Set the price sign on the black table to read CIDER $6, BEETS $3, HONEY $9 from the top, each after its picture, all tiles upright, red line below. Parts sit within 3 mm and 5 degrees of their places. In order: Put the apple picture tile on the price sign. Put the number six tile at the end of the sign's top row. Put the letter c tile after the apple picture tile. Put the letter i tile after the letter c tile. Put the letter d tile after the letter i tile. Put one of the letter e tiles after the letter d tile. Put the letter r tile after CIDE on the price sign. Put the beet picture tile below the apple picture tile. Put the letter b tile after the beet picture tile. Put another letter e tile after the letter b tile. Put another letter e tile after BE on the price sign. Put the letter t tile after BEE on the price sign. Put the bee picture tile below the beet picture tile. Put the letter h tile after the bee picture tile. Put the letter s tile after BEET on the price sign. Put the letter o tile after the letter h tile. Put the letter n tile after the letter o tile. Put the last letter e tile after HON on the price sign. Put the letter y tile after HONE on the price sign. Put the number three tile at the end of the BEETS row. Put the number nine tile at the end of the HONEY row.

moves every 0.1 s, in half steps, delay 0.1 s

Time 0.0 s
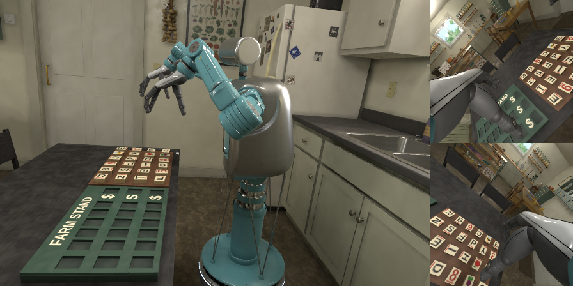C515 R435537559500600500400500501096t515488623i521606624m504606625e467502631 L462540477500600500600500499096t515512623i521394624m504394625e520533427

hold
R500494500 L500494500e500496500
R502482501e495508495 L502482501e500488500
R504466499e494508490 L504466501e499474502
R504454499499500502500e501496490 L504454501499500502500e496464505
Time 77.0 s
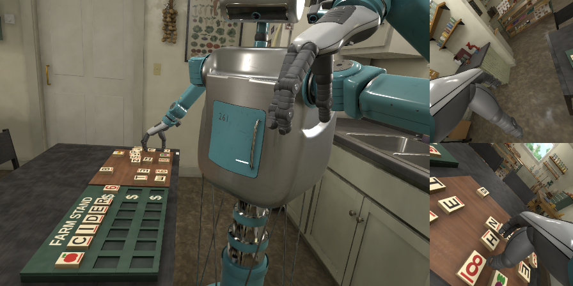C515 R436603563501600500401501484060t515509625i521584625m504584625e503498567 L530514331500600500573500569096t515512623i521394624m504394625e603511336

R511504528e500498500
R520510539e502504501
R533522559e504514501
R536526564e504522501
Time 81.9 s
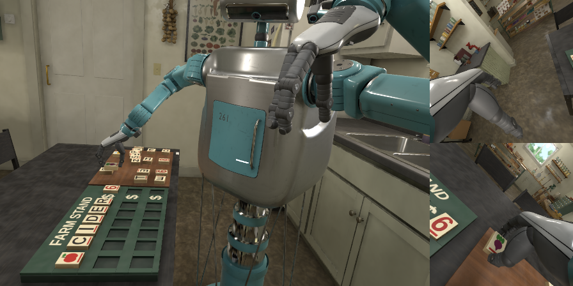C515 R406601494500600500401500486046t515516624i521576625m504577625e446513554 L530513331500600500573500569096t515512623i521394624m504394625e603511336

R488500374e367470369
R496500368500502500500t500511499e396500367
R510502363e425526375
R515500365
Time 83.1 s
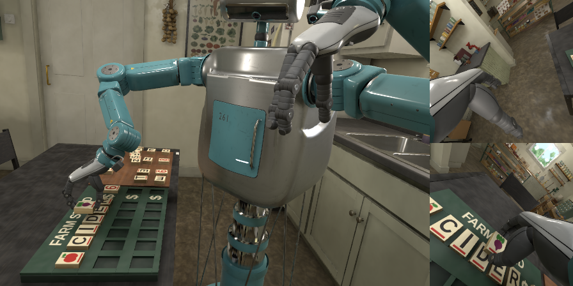C515 R421601413500600500401500488046t515516624i521576625m504577625e419521472 L530514331500600500573500569096t515512623i521394624m504394625e603511336

R576500395t501511499e551524392
R578502400499502502500e560522398
R575504411e563522410
R569508424e561520426
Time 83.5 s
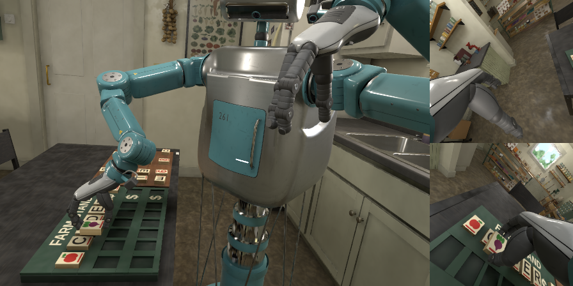C515 R437602391500600500401500489046t515516625i521577625m504577625e431526450 L530514331500600500573500569096t515512623i521394624m504394625e603511336

R551514444e550518448
R533522464e538518467
R518524482498500499500
R506524493
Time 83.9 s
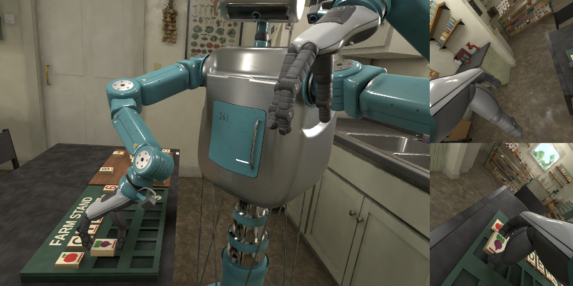C515 R446605380500600500401500489046t515516625i521577625m504577625e440530442 L530514331500600500573500569096t515512623i521394624m504394625e603511336

R501516498
R500506500
hold
hold
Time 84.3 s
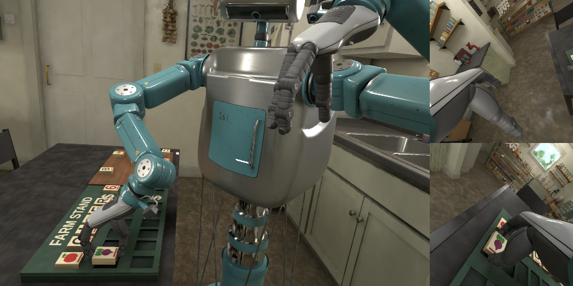C515 R447608379500600500401500489046t515516625i521577625m504577625e440531441 L530514331500600500573500569096t515512623i521394624m504394625e603511336

R499504502
R499508502
R500514500
R500516500t501507499i500495500
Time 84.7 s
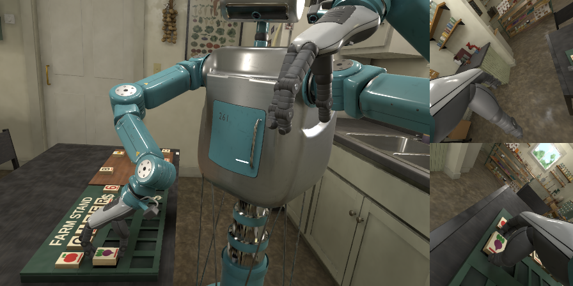C515 R447609380500600500401500489046t515516625i521577625m504577625e441532442 L530514331500600500573500569096t515512623i521394624m504394625e603511336

R500512500t500503500i500498500m500499500
Rt500499500i500501500m500501500
R500502500t500499500m500502500
R500500500t500498500i500502500m500502500
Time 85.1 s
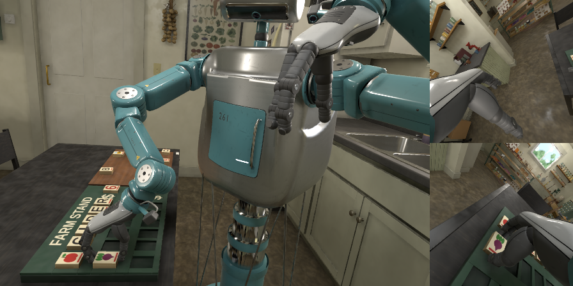C515 R447611380500600500401500489048t515515625i521578625m504578625e441533442 L530514331500600500573500569096t515512623i521394624m504394625e603511336

R500490500t500498500i500502500m500503500
R499480502t500494500i500506500m500505500
R493474517t500495500i500505500
R486470535t500497500
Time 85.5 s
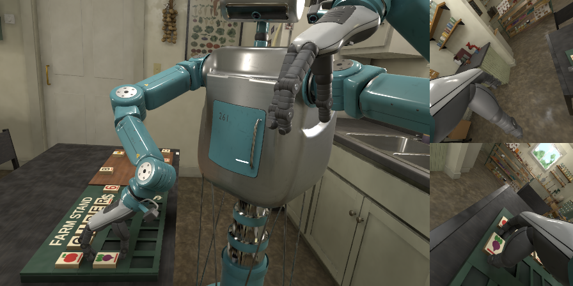C515 R447609380500600500401500489057t515511625i521582625m504582625e439531443 L530514331500600500573500569096t515512623i521394624m504394625e603511336

R475472566500498500500e447472547
R464474590e435468569
R456480612502498499500e431472591
R451488623502498499500e435476606
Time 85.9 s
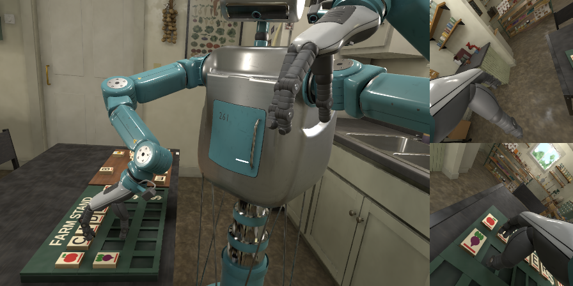C515 R441603396500600499401500488060t515509625i521584625m504584625e426526457 L530514331500600500573500568096t515512623i521394624m504394625e604510336

R449494627e442476617
R449498629500498500500e455476620
R449500629e466476628
R449498627502498501500e479474633
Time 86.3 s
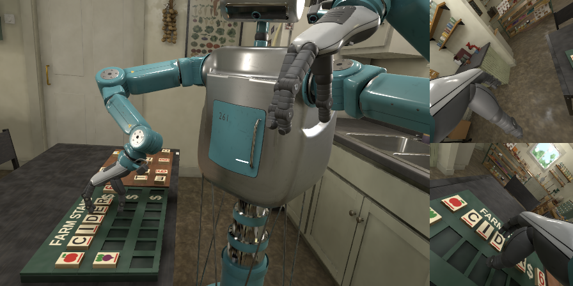C515 R430601423500600499401500486060t515509625i521584625m504584625e416520483 L530514331500600500573500569096t515512623i521394624m504394625e603511336

R451500628e493474643
R449500627500498500500e514482658
R449502629e534486666
R448502631502498501500e554482663
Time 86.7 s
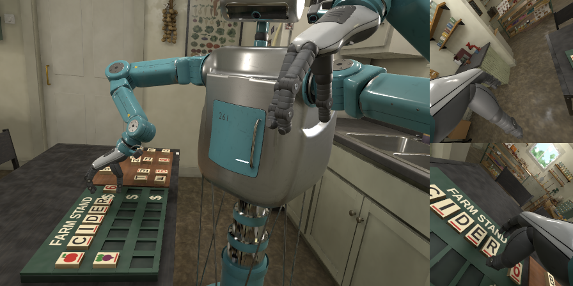C515 R420601450500600499401500485060t515509625i521584625m504584625e419516516 L530514331500600500573500568096t515512623i521394624m504394625e604511336

R448500631502498501500
R448500631
R448502631500500500500
R449506629500498500500
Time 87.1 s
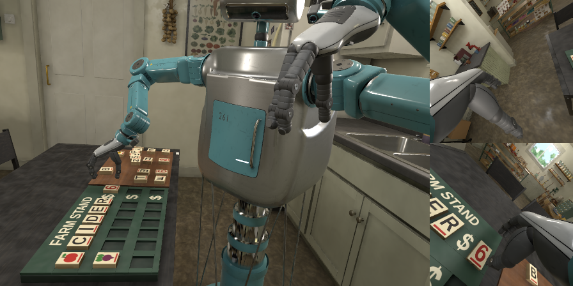C515 R409601478500600500401500483060t515509625i521584625m504584625e436510545 L530514331500600500573500569096t515512623i521394624m504394625e603511336

R449512627
R453518622
R457524608500498500500e539486530
R464528592e524498517
